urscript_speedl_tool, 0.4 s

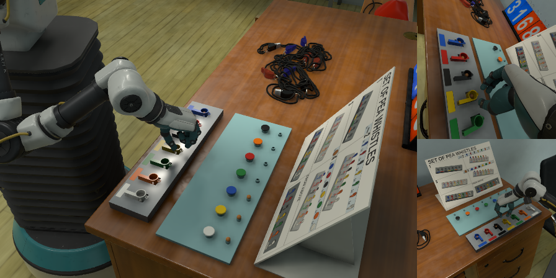R -68 640 709, 2 100 1, 90 -3 43, 17, tips 15 31 125, 24 63 125, 7 63 125, -10 41 65, -22 39 59. Camera 701, 0 66 75, 100 0 0

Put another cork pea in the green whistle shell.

speedl(in_tool([-0.179, 0.084, 0.001, 0.00, -0.01, 0.00]), a=5)
rq_move(208)
set_thumb([0.000, 0.000, 0.000])
set_index([0.000, 0.000, 0.000])
set_middle([0.000, 0.000, 0.000])
set_ring([0.000, -0.002, 0.000])
set_little([0.000, 0.000, 0.000])
